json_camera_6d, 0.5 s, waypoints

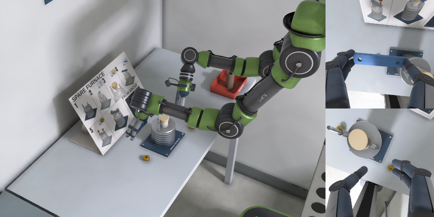R 74 -7 2042, -16 76 63, 4 -63 78, 55, tips 0 -36 145, 12 35 146, -12 35 146. L -103 78 1937, -26 67 70, 48 -54 69, 106, tips 0 60 146, 12 -63 147, -12 -63 147. Base. Camera 1484, 1 -76 -65
{"right": {"position": [0.074, -0.007, 2.042], "rotation": [-0.986, -0.151, -0.071, 0.041, -0.629, 0.776], "gripper": 0.055, "thumb": [0.000, -0.036, 0.145], "index": [0.012, 0.035, 0.146], "middle": [-0.012, 0.035, 0.146]}, "left": {"position": [-0.103, 0.078, 1.937], "rotation": [-0.836, -0.517, 0.184, 0.484, -0.538, 0.690], "gripper": 0.106, "thumb": [0.000, 0.060, 0.146], "index": [0.012, -0.063, 0.147], "middle": [-0.012, -0.063, 0.147]}, "base": [0.000, 0.000, 0.000]}

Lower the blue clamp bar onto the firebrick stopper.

{"right": {"position": [0.125, 0.025, 2.111], "rotation": [-0.910, -0.297, 0.289, 0.413, -0.584, 0.699], "gripper": 0.055, "thumb": [0.000, -0.036, 0.145], "index": [0.012, 0.035, 0.146], "middle": [-0.012, 0.036, 0.146]}, "left": {"position": [-0.003, -0.006, 1.965], "rotation": [-0.872, -0.347, 0.344, 0.487, -0.564, 0.667], "gripper": 0.091, "thumb": [0.000, 0.035, 0.147], "index": [0.012, -0.040, 0.149], "middle": [-0.012, -0.042, 0.149]}, "base": [0.000, 0.000, 0.000]}
